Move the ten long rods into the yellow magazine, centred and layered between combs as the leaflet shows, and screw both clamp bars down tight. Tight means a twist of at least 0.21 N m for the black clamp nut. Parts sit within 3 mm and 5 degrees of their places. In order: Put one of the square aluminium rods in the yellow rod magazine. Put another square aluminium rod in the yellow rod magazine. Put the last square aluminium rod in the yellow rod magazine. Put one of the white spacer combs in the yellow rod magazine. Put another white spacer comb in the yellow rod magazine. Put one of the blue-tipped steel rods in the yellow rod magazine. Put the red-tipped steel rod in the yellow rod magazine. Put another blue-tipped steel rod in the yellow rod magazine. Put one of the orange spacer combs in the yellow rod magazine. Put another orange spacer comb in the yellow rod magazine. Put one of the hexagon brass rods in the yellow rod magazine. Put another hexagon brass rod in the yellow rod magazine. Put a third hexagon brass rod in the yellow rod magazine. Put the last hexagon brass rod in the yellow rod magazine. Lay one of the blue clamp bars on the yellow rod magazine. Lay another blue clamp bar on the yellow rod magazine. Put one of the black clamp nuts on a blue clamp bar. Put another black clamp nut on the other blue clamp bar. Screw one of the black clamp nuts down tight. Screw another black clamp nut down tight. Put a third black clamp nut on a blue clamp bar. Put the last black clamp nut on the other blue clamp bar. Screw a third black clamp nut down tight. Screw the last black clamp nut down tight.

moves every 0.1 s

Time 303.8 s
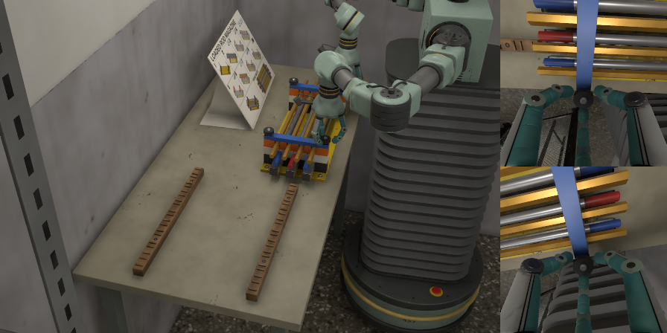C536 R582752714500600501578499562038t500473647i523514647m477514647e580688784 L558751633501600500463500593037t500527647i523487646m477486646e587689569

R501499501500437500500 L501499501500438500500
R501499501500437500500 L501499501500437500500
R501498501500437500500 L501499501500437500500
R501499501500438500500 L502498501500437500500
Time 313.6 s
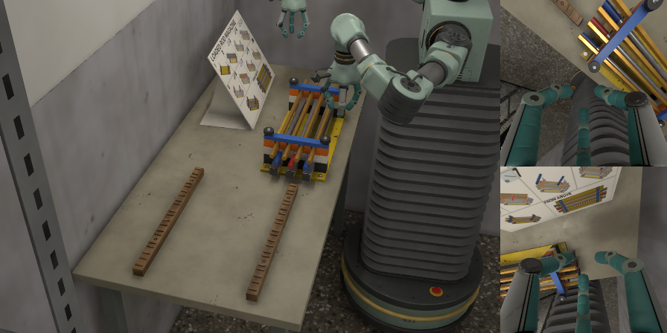C536 R539723762500600500585500552039t500473646i524514647m476513647e596664805 L566723628500600500420500559039t500528646i524486646m476486646e592681565

hold
hold
hold
hold
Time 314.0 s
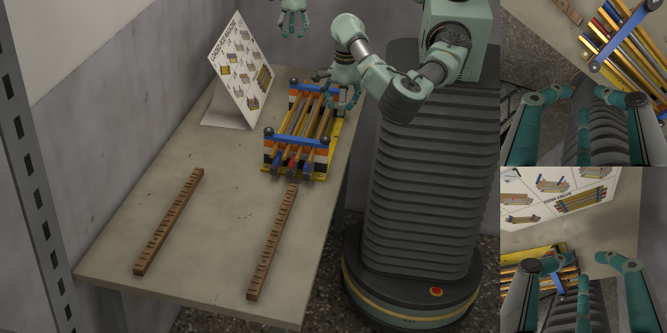C536 R539723762500600500585500552039t500473646i524514647m476513647e596664805 L566723628500600500420500559039t500528646i524486646m476486646e592681565

done
